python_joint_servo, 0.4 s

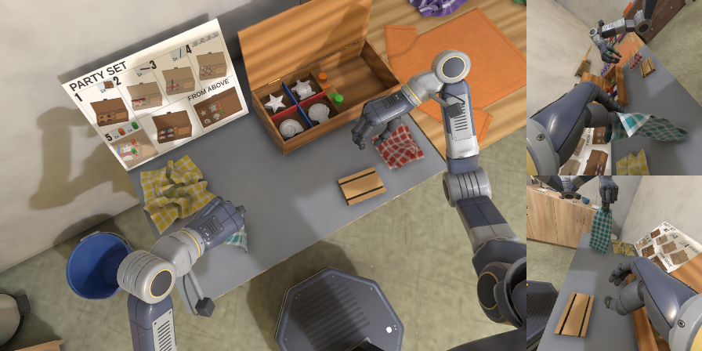R joints 37 61 -26 70 88 -115 -39, 486 -214 183, -26 30 -92, 33 92 20, 29, tips 15 24 124, 23 69 125, 7 69 125, -10 40 66, -21 39 59. L joints 61 74 -55 100 109 -81 -49, 460 176 244, 28 -23 -93, -10 96 -26, 0, tips 15 -39 126, 26 -49 125, 8 -51 127, -10 -43 56, -22 -42 51. Torso joints 483. Base. Camera 303 173 946, 29 -14 -95, -47 -88 -1
right.servo_j([0.640, 1.057, -0.457, 1.229, 1.541, -2.011, -0.687])
right.gripper.move(0.029)
right.move_thumb(0.015, 0.024, 0.124)
right.move_index(0.023, 0.069, 0.125)
right.move_middle(0.007, 0.069, 0.125)
right.move_ring(-0.010, 0.040, 0.066)
right.move_little(-0.021, 0.039, 0.059)
left.servo_j([1.066, 1.293, -0.954, 1.741, 1.905, -1.420, -0.859])
left.gripper.move(0.000)
left.move_thumb(0.015, -0.039, 0.126)
left.move_index(0.026, -0.049, 0.125)
left.move_middle(0.008, -0.051, 0.127)
left.move_ring(-0.010, -0.043, 0.056)
left.move_little(-0.022, -0.042, 0.051)
torso.move(0.483)
base.move(0.000, 0.000, 0.000)

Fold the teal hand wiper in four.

right.servo_j([0.640, 1.059, -0.456, 1.230, 1.542, -2.012, -0.685])
right.move_thumb(0.015, 0.025, 0.124)
right.move_index(0.023, 0.068, 0.125)
left.servo_j([0.928, 1.384, -0.981, 1.775, 1.848, -1.333, -0.712])
left.move_thumb(0.017, -0.062, 0.118)
left.move_index(0.022, -0.040, 0.122)
left.move_middle(0.006, -0.040, 0.122)
torso.move(0.482)
